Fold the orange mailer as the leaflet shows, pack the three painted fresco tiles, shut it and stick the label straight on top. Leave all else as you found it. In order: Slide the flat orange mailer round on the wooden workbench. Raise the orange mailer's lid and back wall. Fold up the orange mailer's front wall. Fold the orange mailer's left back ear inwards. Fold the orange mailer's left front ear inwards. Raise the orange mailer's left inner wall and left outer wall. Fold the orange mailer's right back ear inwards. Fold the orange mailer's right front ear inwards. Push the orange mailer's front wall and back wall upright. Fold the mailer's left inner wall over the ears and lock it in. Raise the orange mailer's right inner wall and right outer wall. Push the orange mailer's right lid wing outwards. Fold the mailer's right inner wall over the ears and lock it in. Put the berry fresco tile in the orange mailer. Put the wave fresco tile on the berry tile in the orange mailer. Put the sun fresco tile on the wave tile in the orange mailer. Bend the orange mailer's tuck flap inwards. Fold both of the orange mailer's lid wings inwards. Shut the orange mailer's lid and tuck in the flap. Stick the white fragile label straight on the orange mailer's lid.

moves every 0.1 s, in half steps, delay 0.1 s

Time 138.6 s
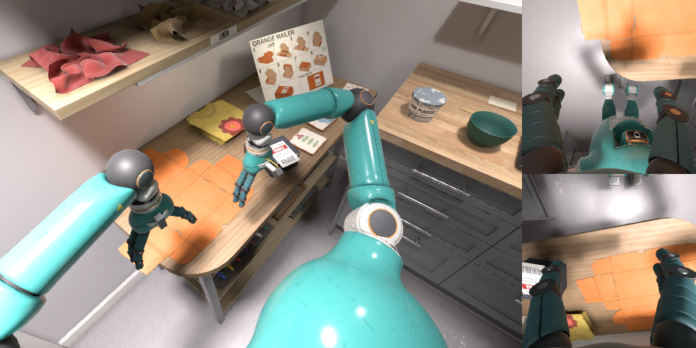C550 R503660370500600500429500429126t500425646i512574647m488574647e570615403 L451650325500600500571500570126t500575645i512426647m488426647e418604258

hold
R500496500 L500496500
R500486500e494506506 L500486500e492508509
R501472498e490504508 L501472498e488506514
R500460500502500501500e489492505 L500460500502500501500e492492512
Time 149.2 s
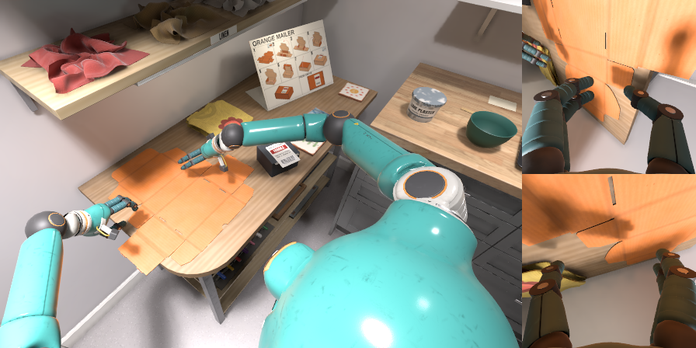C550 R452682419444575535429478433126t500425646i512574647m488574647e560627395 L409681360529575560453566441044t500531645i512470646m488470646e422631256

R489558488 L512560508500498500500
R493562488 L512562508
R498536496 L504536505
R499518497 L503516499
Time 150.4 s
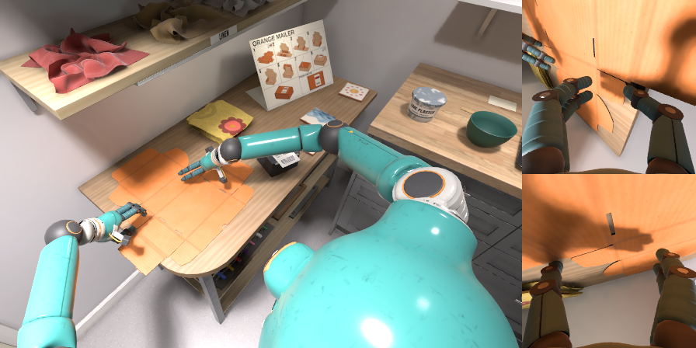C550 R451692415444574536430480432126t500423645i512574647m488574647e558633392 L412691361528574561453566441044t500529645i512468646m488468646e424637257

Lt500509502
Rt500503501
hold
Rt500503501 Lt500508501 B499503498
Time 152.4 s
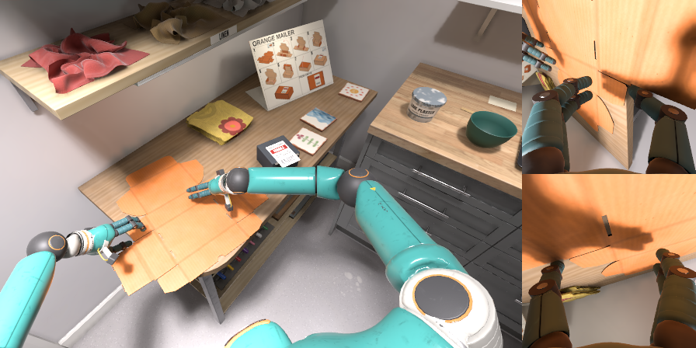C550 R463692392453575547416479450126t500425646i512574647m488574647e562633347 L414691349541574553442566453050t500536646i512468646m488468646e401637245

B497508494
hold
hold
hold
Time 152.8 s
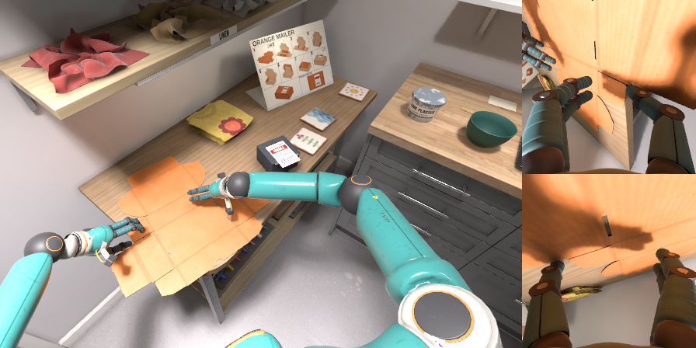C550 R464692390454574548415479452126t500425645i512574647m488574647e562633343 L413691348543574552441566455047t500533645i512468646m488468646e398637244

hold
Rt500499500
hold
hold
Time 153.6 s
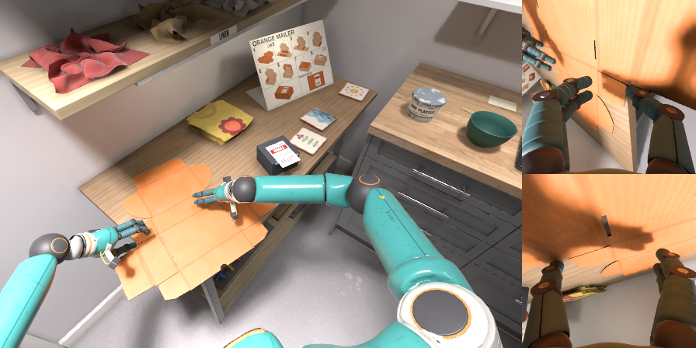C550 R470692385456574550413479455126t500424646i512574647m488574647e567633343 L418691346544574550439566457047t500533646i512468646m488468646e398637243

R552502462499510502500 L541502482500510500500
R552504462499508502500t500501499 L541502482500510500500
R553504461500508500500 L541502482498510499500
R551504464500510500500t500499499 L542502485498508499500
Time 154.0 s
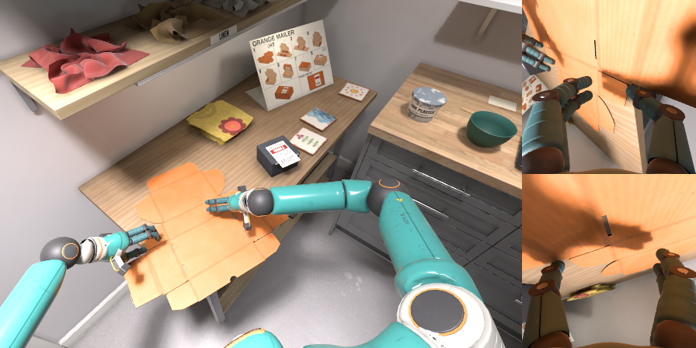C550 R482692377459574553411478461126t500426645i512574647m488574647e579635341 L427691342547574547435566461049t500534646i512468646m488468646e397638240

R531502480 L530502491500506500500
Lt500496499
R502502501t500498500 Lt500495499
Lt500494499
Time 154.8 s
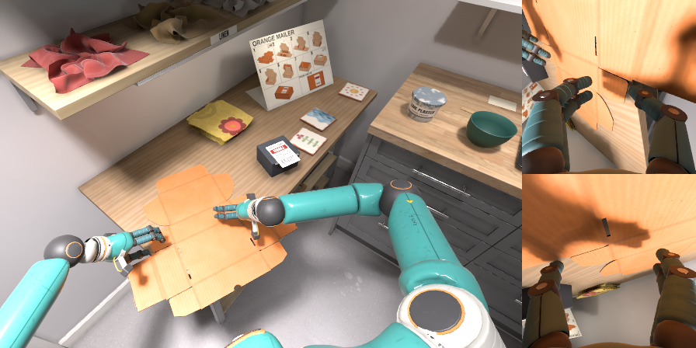C550 R488690370461575553409478464126t500424645i512574647m488574647e585634340 L429690341548576544434564462052t500537646i512468646m488468646e396638240

R499492408489490483500t500501501 L469482568505496489500t500495499i500506499m500506499
R496504401489490481500 L479496553509492482500t500498500i500502500m500502500
R496504398491490482500t500501500 L488502535514488478500t500488497i500509498m500509498
R496504398489490483500 L494510520516486477500t500499501i500500501m500500501
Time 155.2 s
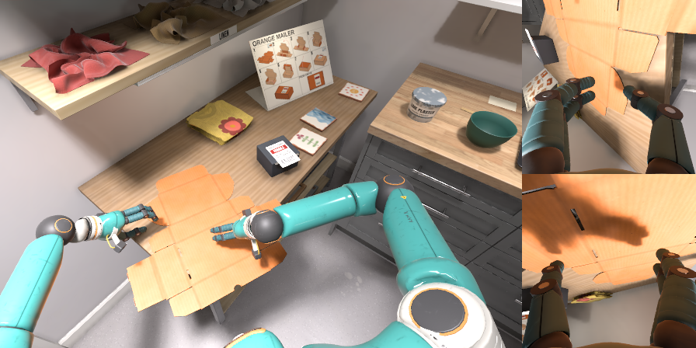C550 R488687349467583545410488458126t500425646i512574647m488574647e581632342 L424684356554567551443574464039t500529645i512472646m488472646e403636252

R496504401489490483500 L498510518517486475500t500492498i500507499m500507499
R497510407491490484500 L503522517514488478500t500504502i500498501m500498501
R497514414492492487500 L508528517511490483500
R500524428494496491500 L507520512
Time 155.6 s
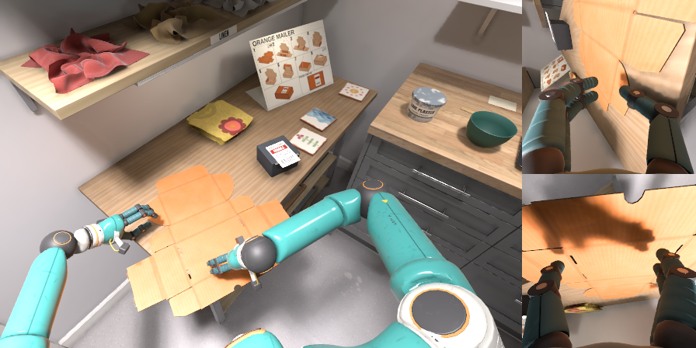C550 R488688327474589537413495452126t500425645i512574647m488574647e571636342 L424687360559551563460586468031t500525645i512476646m488476646e407644252

R501534445
R501534469
R501532491
R502530501
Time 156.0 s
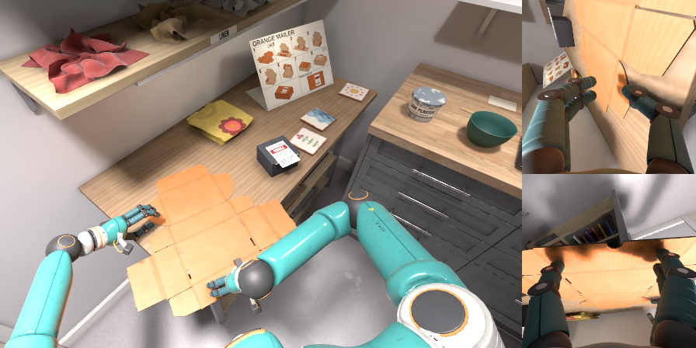C550 R488695317476590536413497451126t500425645i512574647m488574647e565643339 L425689361559549564462587469036t500527646i512474646m488474646e410646252

R502528501e501504498
R500518500e498500499
Re498500499
hold
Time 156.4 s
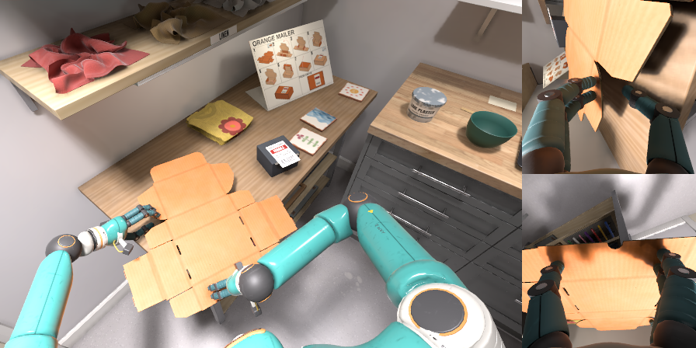C550 R488699318476590536413497451126t500425645i512575646m488574647e565644338 L424689361559549564462587469036t500527646i512474646m488474646e410646252

hold
R500498500 L516500516
R499496502i500499501 L531500533
R499496502 L538498540
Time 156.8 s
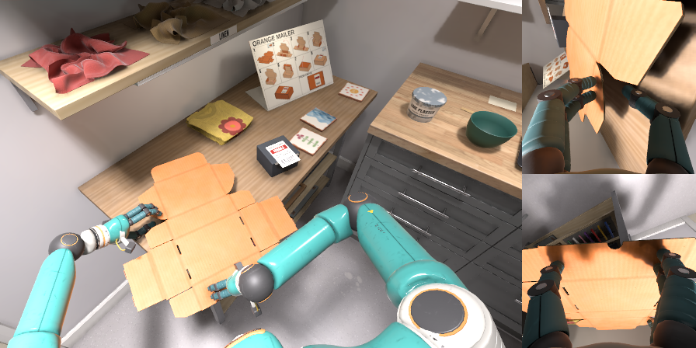C550 R488699317476591535413496451126t500425645i512575646m488574647e565644338 L427689363559549564462587469036t500527646i512474646m488474646e411646253

Ri500498501 L536500536500500500500
Rt500500501 L536500536
R499496502 L532500536
R499478504503500499500i500498500 L519500522
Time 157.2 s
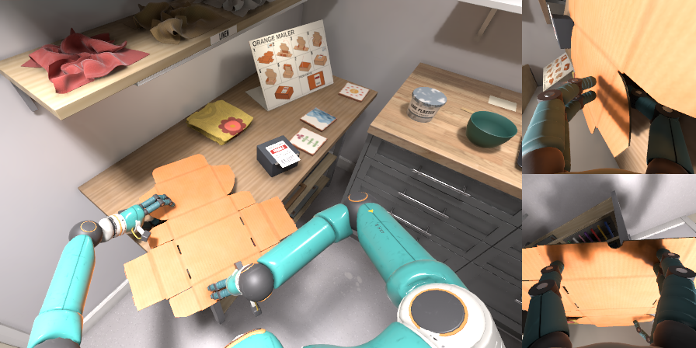C550 R488698317476591535413496451126t500425645i512574647m488574647e565644338 L434689370559549564462587469036t500527646i512474646m488474646e418644262

R496458514506500502500 L507500507
R480462540521502512500
R468476565536502522500i500501500
R463488581543504526500 L500500500500502500500
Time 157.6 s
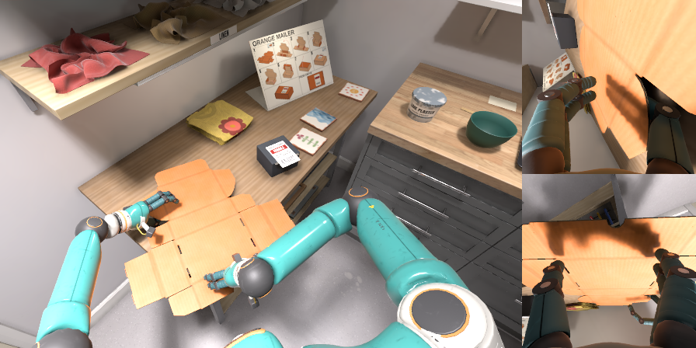C550 R485691324471584545413497451126t500425646i512572647m488574647e564641340 L437689373559549564462587469037t500528646i512474646m488474646e421642265

R460494584543504526500i500501500 L500500500
R464508572532502521500t500500499
R471522558520500513500 Lt500500499
R483524532
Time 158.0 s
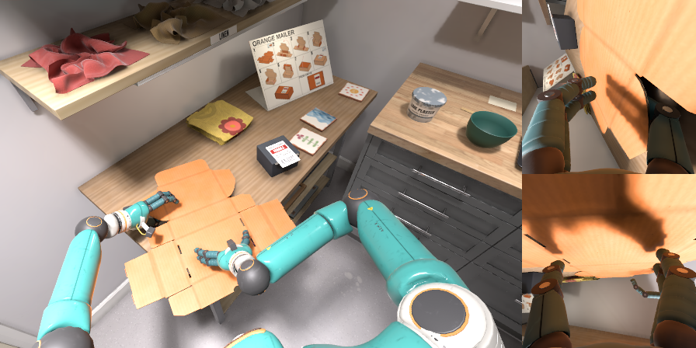C550 R477690340461565564412495452126t500425646i512574647m488574647e565642339 L437689373560549564462587469037t500528646i512474646m488474646e421642266

R496520509
R500518500
R503520499501500498500 L501498498503502499500t500499500
R503516499 L504490493514510504500t500498500
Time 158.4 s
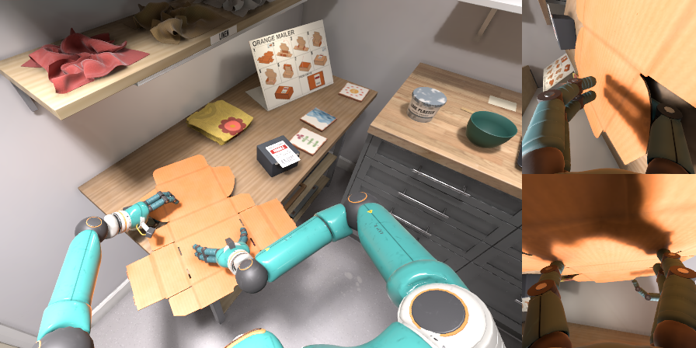C550 R475694344458561567413493452126t500425645i512575646m488574647e566644338 L437689373560548564462587470038t500529645i512474646m488474646e422642266

L507482486524522507500
L508480481530528508500t500497500
Rt500500501 L509480479531528511500
L511480476528526516500t500496500e481502485
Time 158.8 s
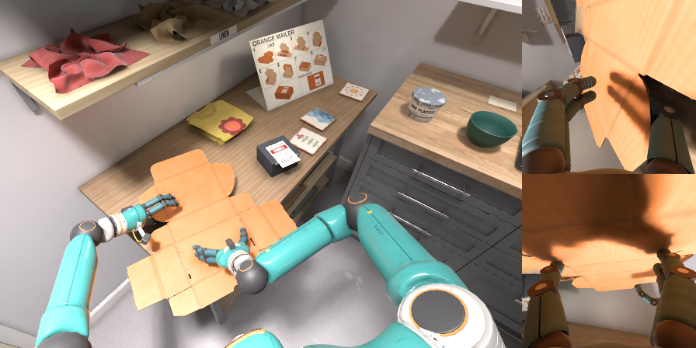C550 R475694344458561567413493451126t500425645i512575646m488574647e566644338 L438685369568540562454589494038t500529645i512474646m488474646e421644264

L512476475525526519500e475502481
Ri500498501 L513478473524526521500e476504479
L516482472523528523500e478508478
L516482472525528524500t500496499e480506479
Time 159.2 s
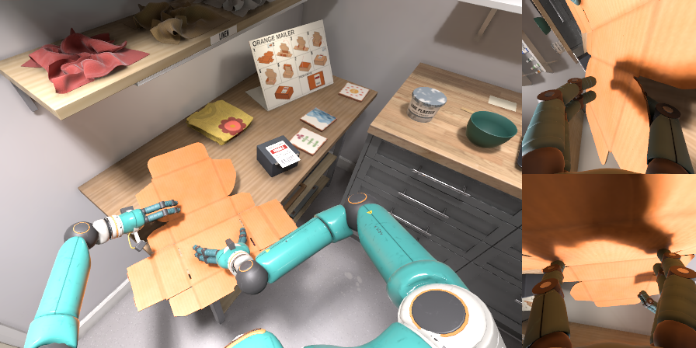C550 R475694344458561567413494451126t500425646i512575646m488574647e566644338 L441681363574538556443580521037t500529646i512474646m488474646e417645260

Rt500500499 L516484470526526522500e481506478
L517486468525526519500e483504479
Ri500497501 L517490468525526519500
L515492467527526521500
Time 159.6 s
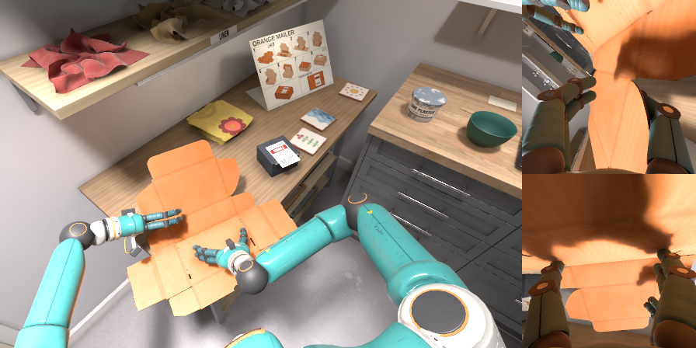C550 R475694344458561567413494451126t500425645i512575646m488574647e566644338 L444677356578540549438563547037t500528646i512474646m488474646e413646256

L516492465527524521500t500496499
L518496462530522520500
Ri500496501 L519502457533520519500
L521508454532518517500
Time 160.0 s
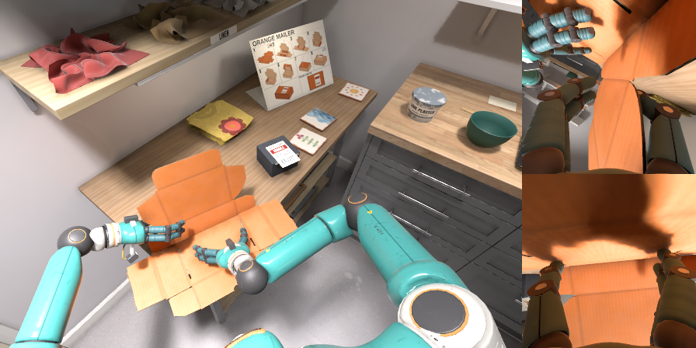C550 R475694344458561567413494451126t500425645i512575646m488574647e566644338 L448676348579542544440539570037t500528645i512474646m488474646e409649249

L522514450531518518500
L525520449529518517500
Rt500501501 L523526451530516516500t500496500
Ri500495502 L520534456530514513500e499530451
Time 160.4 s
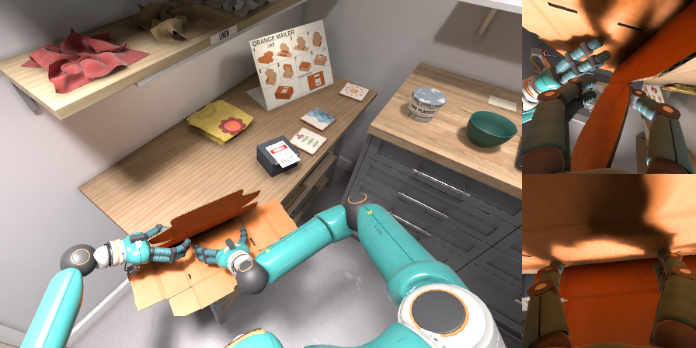C550 R475694344458561567413494451126t500424645i512575646m488574647e566644338 L453679338580541544447513584036t500527645i512474646m488474646e407655238

L517538461527514511500t500497500
L508526477517510507500
L503512492t500498499
Ri500495503
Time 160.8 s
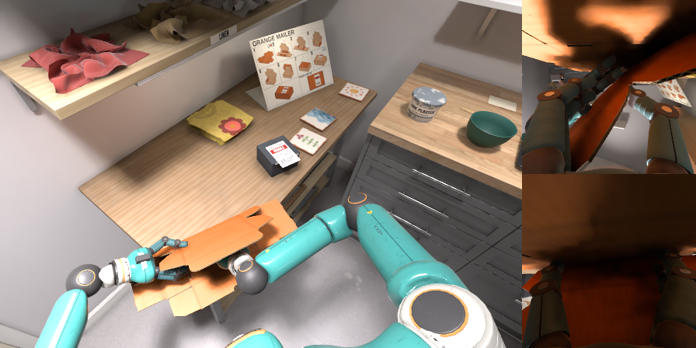C550 R475694344458561567413494451126t500425645i512575646m488574647e566644338 L456684331580539545453495588036t500527646i512474646m488474646e407661230

hold
Ri500494503
Ri500494502 L499504502
hold
Lt500496499
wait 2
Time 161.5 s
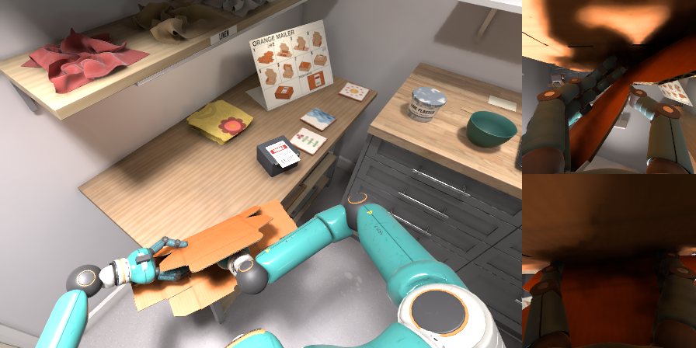C550 R475694344458561567413493451126t500425646i512575647m488574647e566644338 L456684331581539545454494588037t500528646i512474646m488474646e407661230

Ri500494502 L484480530477490492500t500495499m500499501
Rt500502500 L467460557456480483500
L448458564450474478500
L436474553451474477500t500499500m500501500
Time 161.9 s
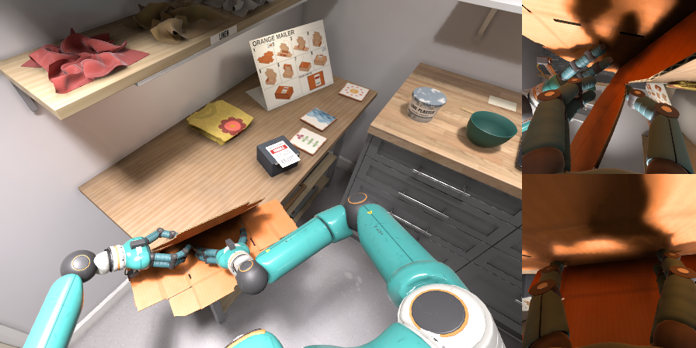C550 R475694344458561567413493451126t500425645i512575646m488574647e566644338 L451679338580541544446515583034t500525645i512474646m488473647e406657236

L426486535451472479500
Ri500493503 L426492513450472485500t500501500m500501499
Rt500502501 L437490487447472489500t500502500e467458495
R502510501496502495500 L453484466447470489500t500503500e460462471
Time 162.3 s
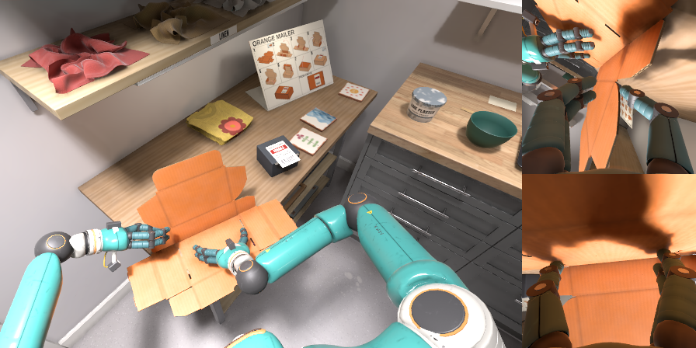C550 R475694344458561567413493451126t500425645i512575646m488574647e566644338 L436676344577548543436551558034t500525645i512474646m488474647e405647245

R499498504486502488500i500493502 L468478447449468490500
R496486509473500482500t500502501i500492502e487458520 L486474435453468488500
R496484514463500476500t500500501 L521492432462464482500
R494490513458500472500t500499500i500501500 L555510436472456477500
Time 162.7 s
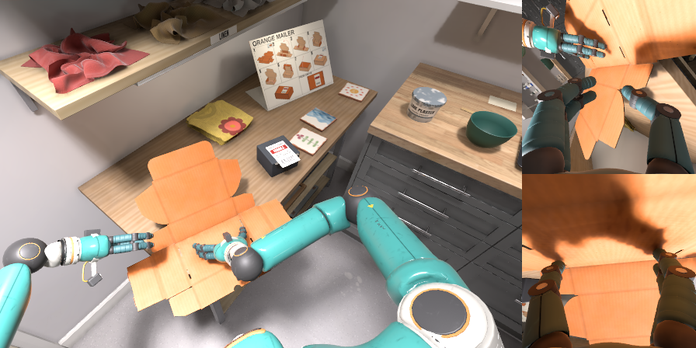C550 R475693345464573558413495452126t500426646i512569648m488574647e565640340 L431671332571557542432571519036t500527645i512474646m488474646e395640235

R492494512454498472500i500505499 L572518435478452476500t500495499i500504499m500504499
R492498512454498472500i500506499 L574518436478454476500t500499500i500501500m500501500
R492500512456500473500i500503499 L570518439480456477500t500493499i500505499m500505499e487492426
R493502510456500473500 L567520439480456477500t500501501i500499501m500499501e491490438
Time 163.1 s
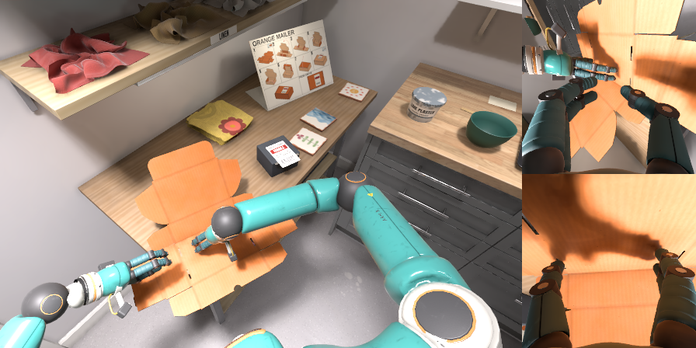C550 R474692347479592534412498452126t500425646i512573647m488574647e559631343 L443674320564554554443581487032t500525645i512476646m488476646e391643215

R493506510459498475500 L571520441481458475500t500502501e511526445
R494516508462498477500 L576524445481458475500e536568447
R497524505474500485500 L579532454483458474500e564600451
R499528502 L583538466486458474500i500499500e591620455
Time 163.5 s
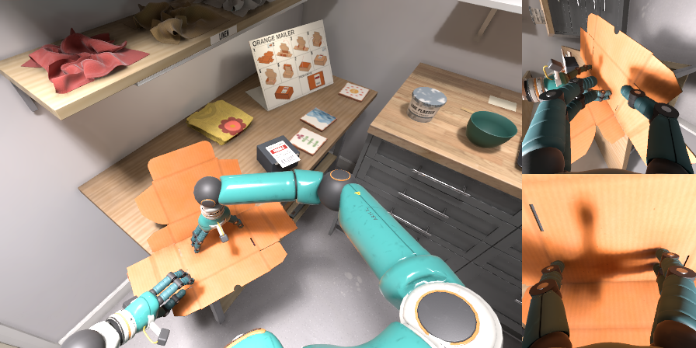C550 R472694349499600502413500452126t500425646i512573647m488574647e549628343 L460679306552553567470585457033t500526646i512475647m488475647e393649202

R503526499 L575548478490464476500e605616458
L560556485492470480500e603594461
L538560497495482489500e577560472
L520564506498492496500e545530487
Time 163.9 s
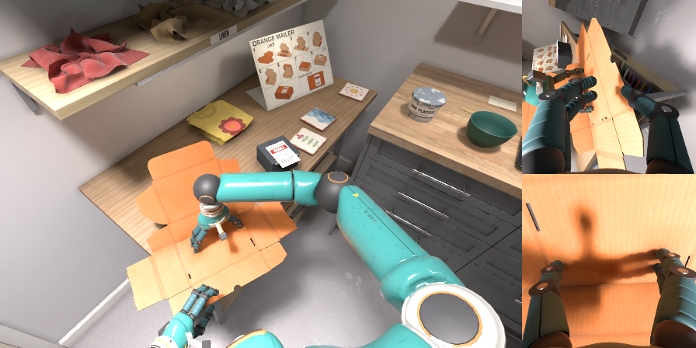C550 R472695349499600500413499451126t500424645i512574647m488574647e547629342 L475690301543550575497584446034t500526646i512475647m488475647e414672192

L506546509e518512498
Le504504501
L499504502
hold
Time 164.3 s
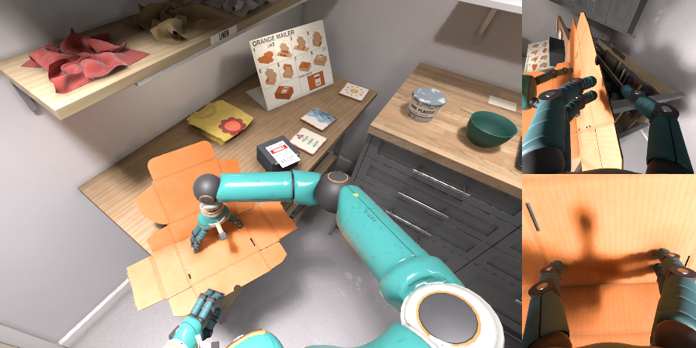C550 R472695349499600500413499451126t500424645i512574647m488574647e547629342 L477697302542550576498584446034t500526646i512475647m488475647e420676191

hold
Rt500502501
L498498503
Ri500501500 L497498505
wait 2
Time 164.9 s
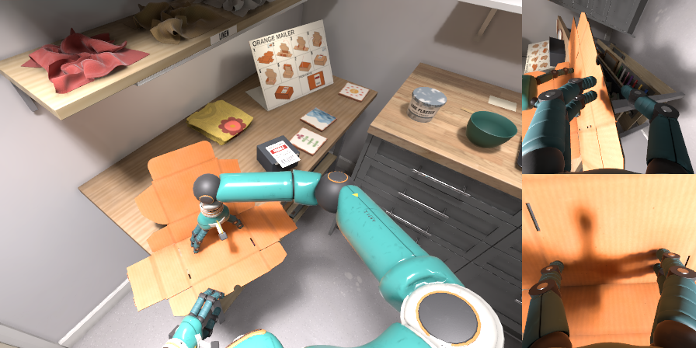C550 R472695349499600500413499451126t500424645i512574647m488574647e547629342 L477697303542550576498584446034t500526646i512475647m488475647e420676191

Rt500502501
hold
L497500508
L499500526
L501500542
Rt500502501 L499502548
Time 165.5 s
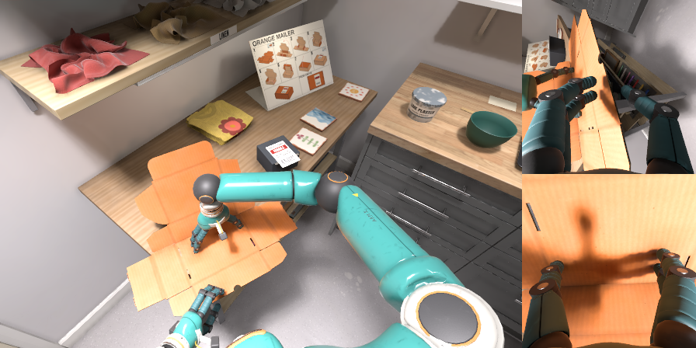C550 R472695349499600500413499451126t500425645i512574647m488574646e547629342 L477697305542550576498584446034t500526646i512475647m488475647e420676193

L498496542497498498500t500499500i500501500m500501500
Rt500503501 L496476524491490489500
L493462507484484477500t500498500i500502500m500502500
L488460504479482474500t500489497i500509498m500509498
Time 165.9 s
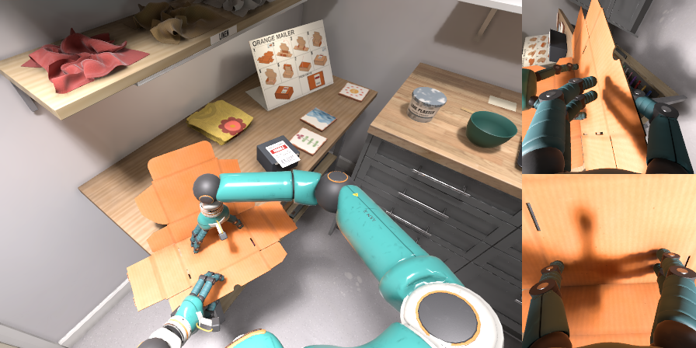C550 R472695349499600500413499451126t500425645i512574647m488574646e547629342 L476694313541551575505581442033t500526646i512475647m488476647e421678201

Ri500500499 L484462509476482472500t500478492i500516495m500516495
L481466514474480471500t500465482i500525489m500525489
Ri500499500 L479468520474478471500t500468482i500521490m500521490
L477472523477476470500t500509504i500490505m500489505
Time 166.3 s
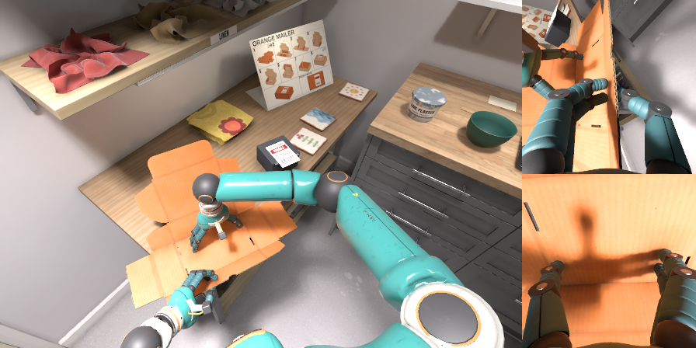C550 R472694349499600500412499452126t500425645i512575645m488574646e547629342 L474688314542555572528568432004t500512642i512491642m488492642e423679205

Rm500499501 L475474527480474469500t500514506i500485507m500485507
Ri500497502 L471478533486472471500t500514506i500484507m500484507
Ri500497502 L471486540493472474500t500505502i500494502m500494502
Ri500497502m500498501 L471496543500474476500t500498501i500500499m500500499
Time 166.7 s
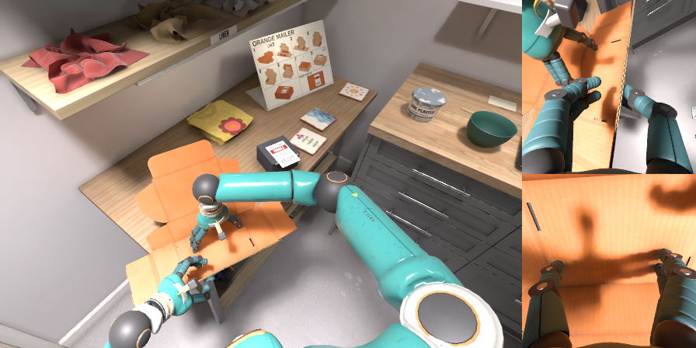C550 R472695349499600500412499453126t500425645i512576646m488575646e547629342 L469683319542557571554547430029t500527647i512481647m488481647e426680211

Ri500496502 L471506543503476478500t500495499i500502499m500501499
L471516540505476482500t500493499
L472520534506478487500t500491498
Rm500497501 L481514521t500490497
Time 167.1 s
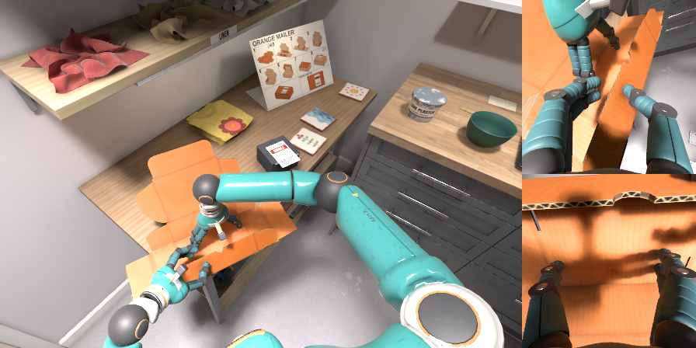C550 R472695349499600500412499452126t500425645i512575646m488575647e547629342 L463684328537549579574536443031t500529648i512481647m488481647e432683213

Ri500495502 L491508511503494499500t500489497
L494506506t500490497
Lt500491498
hold
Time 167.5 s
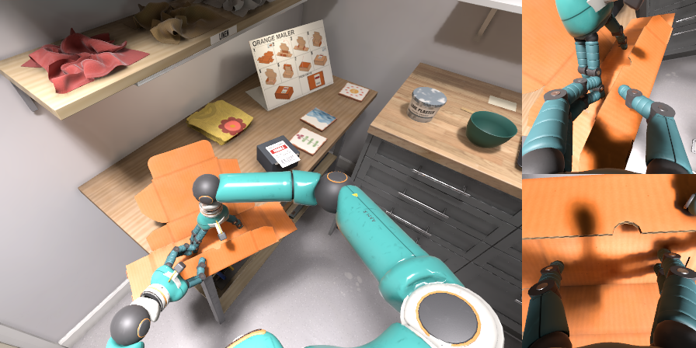C550 R472695349499600500412499452126t500425645i512575646m488575647e547629342 L461684329535547581577535447024t500522646i512481647m488481647e434684212

Ri500495502 Lt500494498
hold
Ri500494502m500497501
hold
Lt500497499
Rt500503502m500497501 L498502496498504506500t500500499i500497500m500497500
Ri500494502 L507490468494518516500t500501499
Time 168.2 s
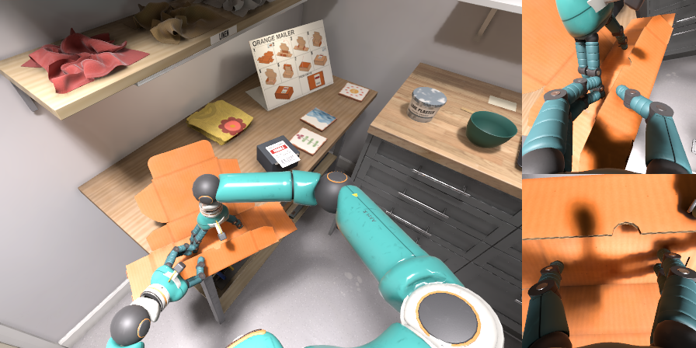C550 R471695349499600500412499452126t500424645i512575646m488574646e547629342 L461684329535547581577535447021t500518645i512481647m488481647e434684212

Rm500497501 L508486445492528519500t500505500i500495500m500495500
L492494447492522509500t500509500i500494500m500494500
L475504459491512496500t500509500
L463512466488506489500t500513500i500491500m500492500
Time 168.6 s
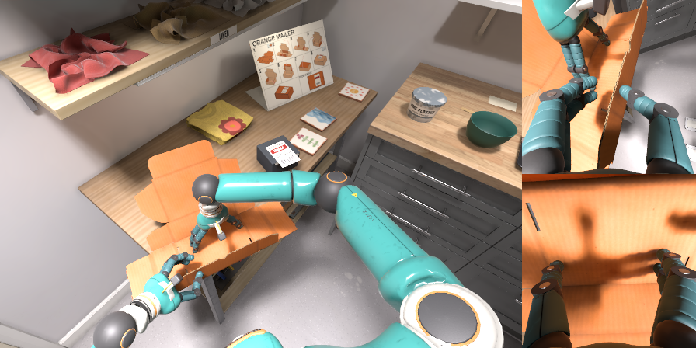C550 R471695349499600500412499452126t500424646i512574646m488574646e547629342 L462682320542553574565539435031t500524645i512476647m488476647e426680209

R508516498t500504501 L458514469488504485500i500494500m500495500
R510494499i500494503 L456514473488504485500t500510501i500490500m500490500
R522478503499494497500 L451510477489504488500t500504501i500494500m500494500
R549476513501488498500t500501500m500499501 L446506480489506488500t500508501i500489500m500489500
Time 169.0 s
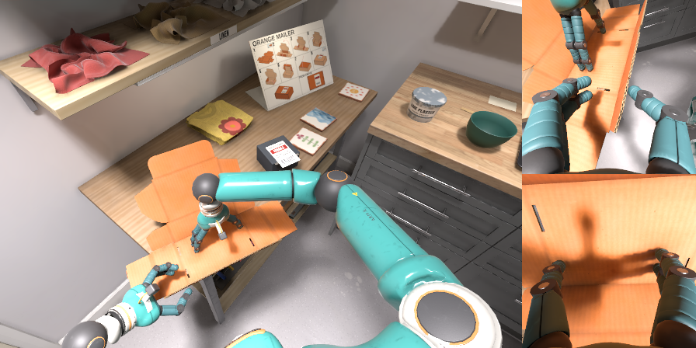C550 R472694349500600500412500452126t500427646i512573647m488573647e547629342 L453685313550555567566526430052t500536645i512468647m488468647e419677203

R570490521501486498500t500498499i500502499m500501500 L442508483489506488500t500504500i500494500m500494500
R572510522501486498500t500497499i500504498m500502499 L439510483488506489500t500510500i500489500m500488500e478482500
R555522518501488498500i500505498 L439512490488506489500t500504500i500495500m500495500
R529528507 L437514508486508488500t500511500i500489500m500489500
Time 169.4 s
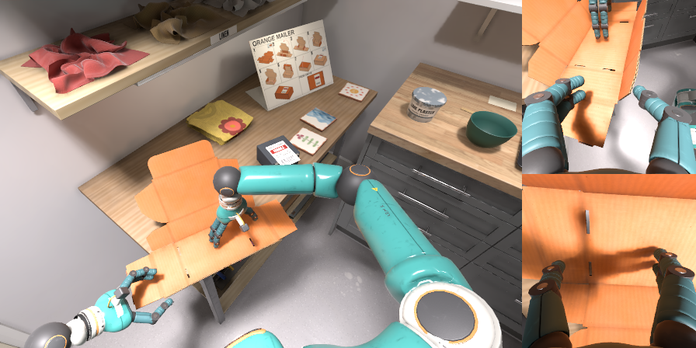C550 R486692353501600501418501443126t500426646i512572648m488573647e559627345 L439686308558556559564513424073t500546646i512456647m488456647e413672201

R509526501 L436516534488512489500t500505500i500495500m500495500
R500516500 L445516567493516493500t500507500i500493500m500492500
L458518588496516492500
L465516588496514495500t500504500i500495500m500496500
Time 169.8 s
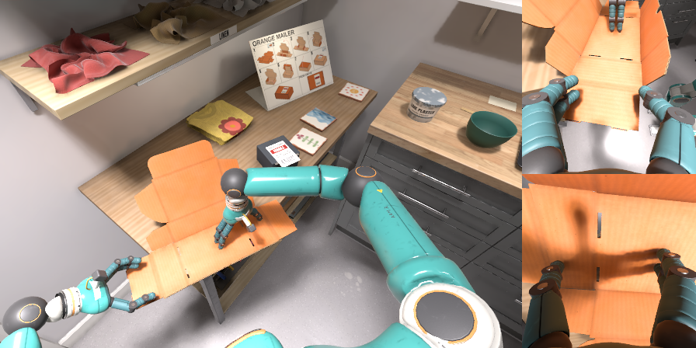C550 R489695354500600501419500442126t500425646i512575646m488575646e563628345 L427689318568554549556503417088t500553646i512448647m488448647e408667215

Ri500499500m500499501 L468514580498512496500
L477512557497510498500
L488508525
Ri500498501
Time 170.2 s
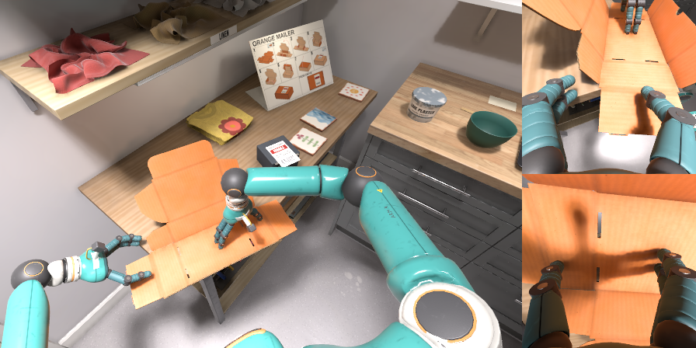C550 R488695354500600500419500442126t500425645i512575646m488575646e563628345 L422691332575553541548500412094t500556646i512445647m488445647e409657239

hold
Rm500498501
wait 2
Ri500498501 L500504500
hold
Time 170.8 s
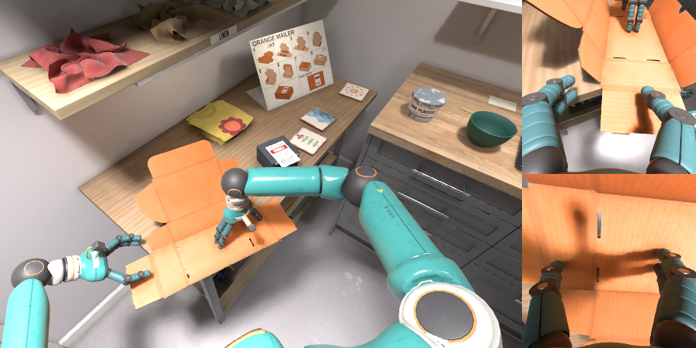C550 R488695354499600500419500442126t500425645i512575646m488574647e563628345 L422691332574553541549500413094t500556646i512444647m488445647e409657240

hold
L500502500
Rm500498501
L503500502
Rt500501500i500497501 L517502511
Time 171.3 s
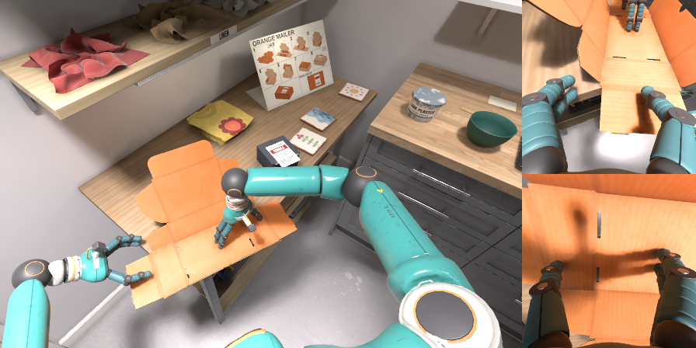C550 R488695354499600500419500442126t500425645i512574646m488574647e563628345 L422692332574553541549500413094t500556646i512444647m488445647e409657240

L532504521500502500500
L539504528500504500500
L538504523
L539500495
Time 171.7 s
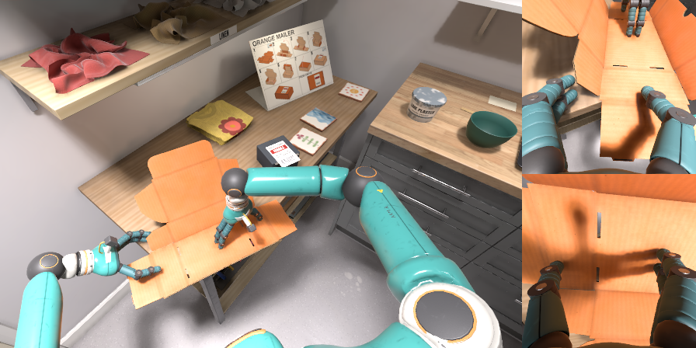C550 R488695354499600500419500442126t500425645i512574646m488574647e563628345 L429692336575553540547500412094t500556646i512444647m488445647e411657243

Rt500501501i500497502 L539496466
Rm500497501 L542492458
L548488467
Rm500498500 L555486489i500503500
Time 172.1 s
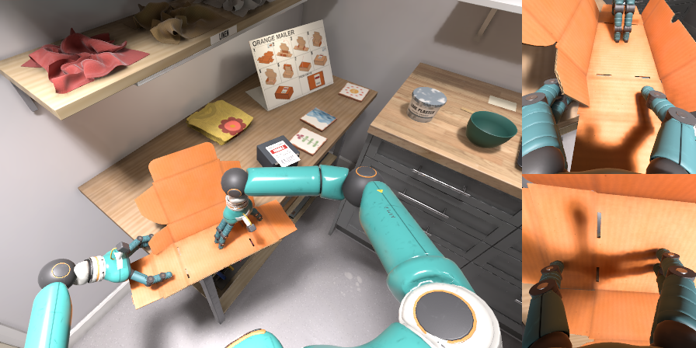C550 R488695354499600500419500442126t500424645i512574647m488574647e563628345 L437691331574553540548500412095t500556646i512442647m488445647e412663236

L560488511i500504500
Rt500502501 L559494527i500504500
L559498535501504498500
L555502537i500503501
